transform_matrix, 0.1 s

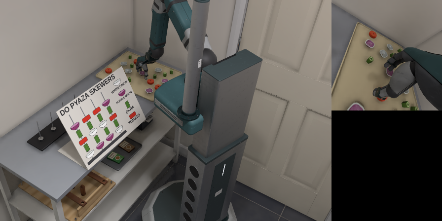R 545 -52 80, 0 0 -100, 99 -14 0, 62, tips 15 8 124, 22 85 125, 4 85 125. Base. Camera -851 987 1345, 56 -50 -66, -63 -78 5
matrix: 0.144 0.990 0.002 0.545 0.989 -0.144 0.005 -0.052 0.005 0.002 -1.000 0.080; gripper: 0.062; thumb: 0.015 0.008 0.124; index: 0.022 0.085 0.125; middle: 0.004 0.085 0.125
base: 0.000 0.000 0.000

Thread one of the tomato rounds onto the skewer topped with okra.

matrix: 0.213 0.977 0.003 0.528 0.977 -0.213 -0.004 -0.087 -0.003 0.004 -1.000 0.060
